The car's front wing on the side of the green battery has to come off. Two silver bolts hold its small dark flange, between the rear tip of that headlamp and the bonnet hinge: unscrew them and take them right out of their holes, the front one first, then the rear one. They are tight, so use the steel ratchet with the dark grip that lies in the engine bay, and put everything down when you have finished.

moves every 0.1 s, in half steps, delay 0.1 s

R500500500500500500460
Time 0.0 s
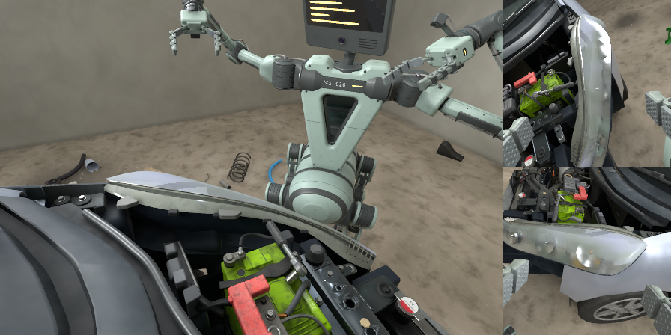C534 R462544477513552416402497483116e489565585 L595548419417550475483520596116e694583408

R505504493500500500460
R511510484502500502460
R523518468505500505500
R532524450505500507460
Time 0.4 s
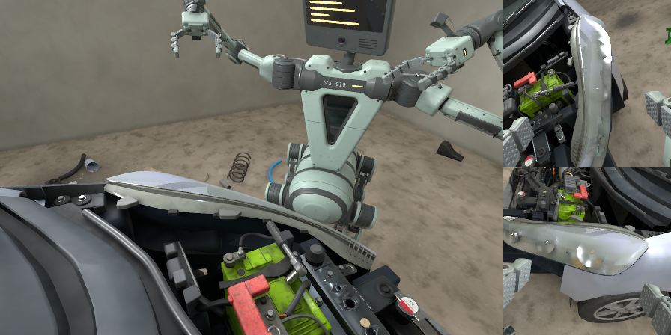C534 R465546473512554417402495483104e489564584 L595548419417550475483520596116e694583408

R543534432507500507460
R554544420510502509460
R560548413512502510461
R560548411512500512500
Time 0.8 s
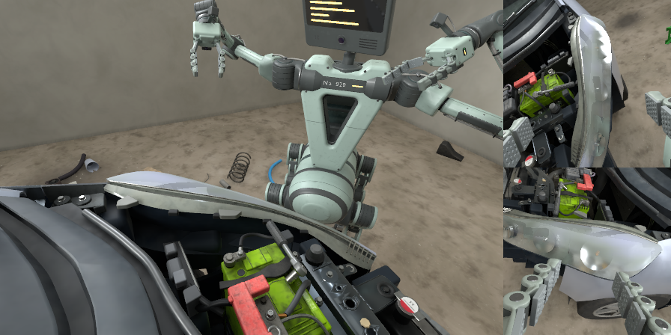C534 R478556454506562422402489483039e483556579 L595548419417550474483520596116e694583408

R558548411510500511500
R558546413510500511500e423468414
R551538427508500509500
R531524452503500506500
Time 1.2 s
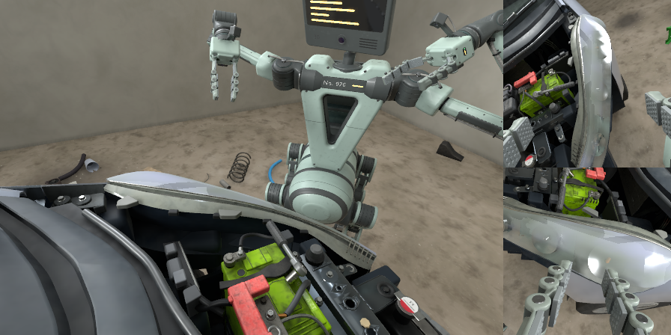C534 R488565438502568427403483482037e467549561 L595548419417550474483520596116e694582408

R520512472500500502500
R516510477502500502500
R514512475502500502500e459536436
R511512478502502502500e480502463
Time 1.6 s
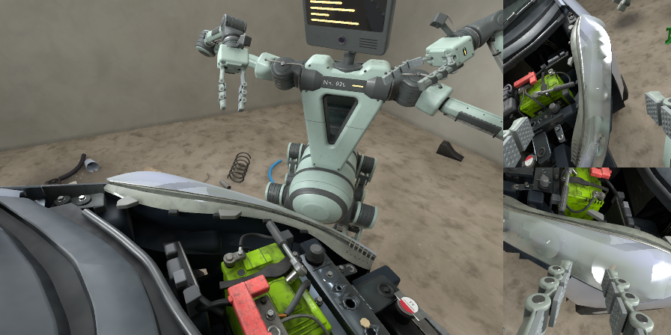C534 R492568432500570428403482482037e458553549 L595548419417550475483520596116e694583408

R512512478503500504500e509444490
R520512476
R523516468503500504500
R525520457505500505500
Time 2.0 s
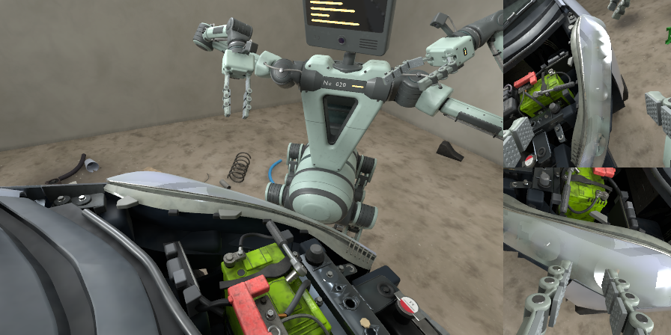C534 R496571426498571430404479482037e461539546 L595548419417550474483520596116e694582408

R533524452505500505500
R536526447505500505500
R544534434507500507500
R553544416510500509500e551398360
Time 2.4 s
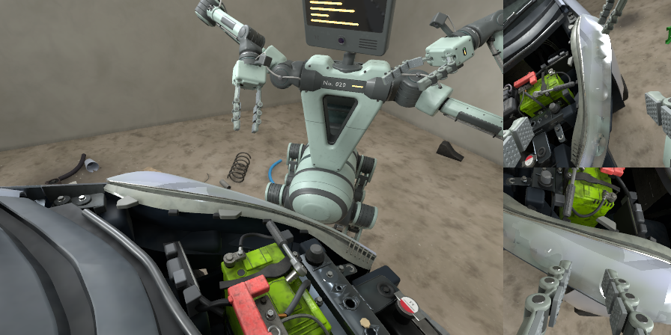C534 R504578414494575434405475481037e470513528 L595548419417550474483521596116e694582408

R558550409510500511500e529448337
R554554408508500509500e507498335
R546560409505500507500e494534343
R538564413505500505500e489558360
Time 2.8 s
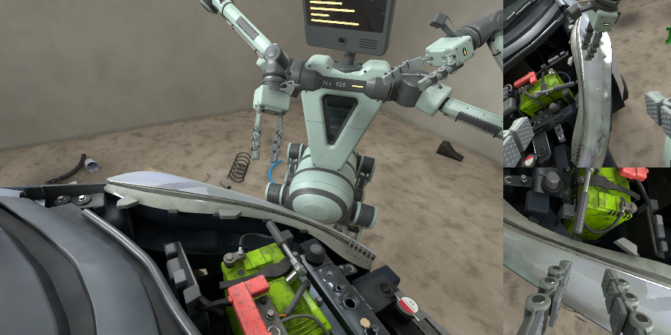C534 R516590394488579440407470479037e474509492 L595548419417550474482520596116e694582408

R522562425e484568391
R508554440e483566424
R501540457e492546451
R500526474e500522474
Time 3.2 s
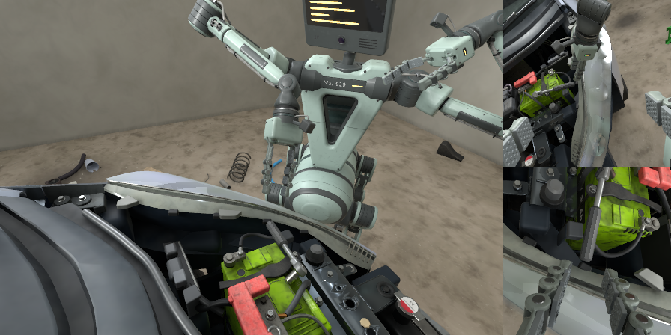C534 R520602380487580441407470479037e472521472 L595548419417550475483520596116e694582408

R498512486
hold
hold
hold
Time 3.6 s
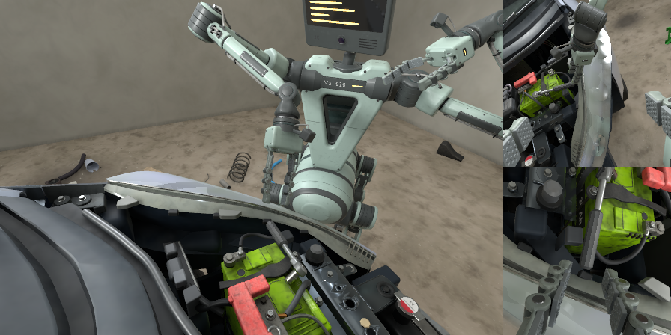C534 R520604378487580441407469479037e472523471 L595548419417550475483520596116e694583408

R499508494
R496518487e497518484
R494528479500500502500e492534477
R494534475e490542475
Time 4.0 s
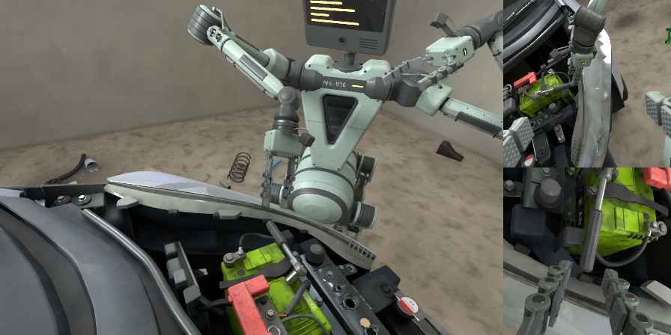C534 R519607376486580441407469479037e472526468 L595548419417550475483520596116e694583408

R494534475e490542477
R494530477e491538481
R495524481e493532485
R498522486e494526489
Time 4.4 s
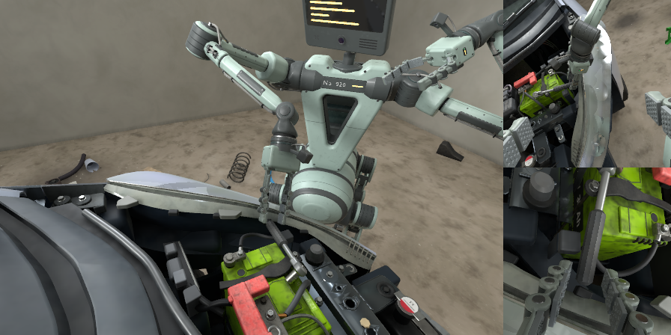C534 R518614371486580441407469479037e470535463 L595548419417550475483520596116e694583408

R498516486e496522490
R498514488e497520492
R497510494
hold
